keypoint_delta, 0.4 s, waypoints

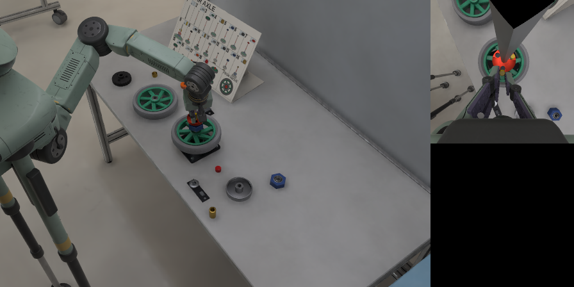R -68 1135 1136, -8 94 33, 97 1 22, 10. Base. Camera 1334, 0 75 66, 100 0 0

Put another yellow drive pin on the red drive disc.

R498504508512501503492501498 B500500500
